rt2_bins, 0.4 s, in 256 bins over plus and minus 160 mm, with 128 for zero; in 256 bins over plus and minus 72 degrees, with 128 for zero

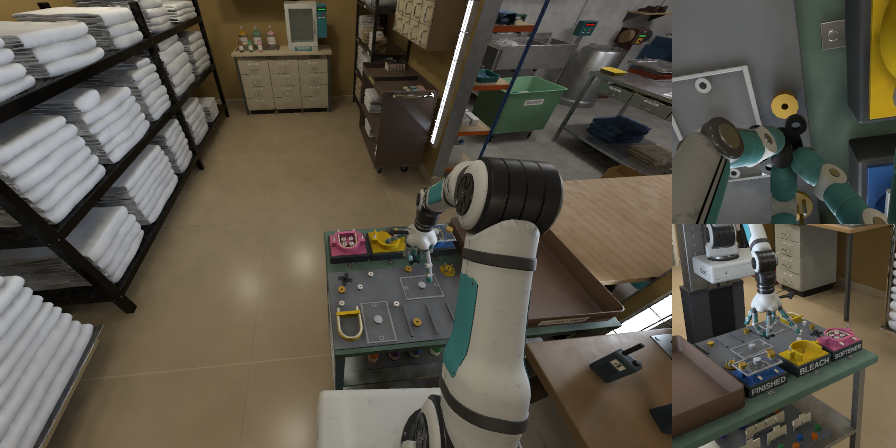R 601 -103 949, 0 0 -100, 52 -85 0, 10, tips 0 -13 146, 100 -33 139, 7 10 147, -8 11 146, -101 -33 138. Base. Camera 25 185 1673, 72 -2 -70, -2 -100 0

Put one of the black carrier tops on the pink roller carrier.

0 160 193 138 128 128 122 255 128 128 128 128 128 128 128 128 128 128 128 128 130 129 129 128 128 128
